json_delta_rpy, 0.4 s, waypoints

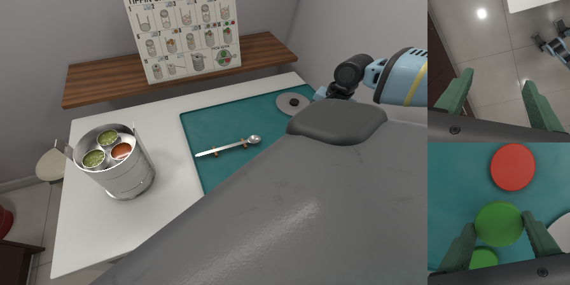R 274 -619 65, 0 0 -100, 99 17 0, 58. L 367 339 318, 0 0 -100, -74 -67 0, 62. Base. Head -39 54. Camera 158 -46 568, 46 -37 -81, -63 -78 0

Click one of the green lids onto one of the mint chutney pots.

{"right": {"position": {"x": 50.5, "y": 126.2, "z": 56.9}, "rotation": {"roll": 0.2, "pitch": 0.5, "yaw": -1.2}, "grip": 0.42}, "left": {"position": {"x": 0.4, "y": 0.1, "z": -0.2}}, "base": {"forward": 0.0, "left": -0.2, "turn_left": 0.0}}
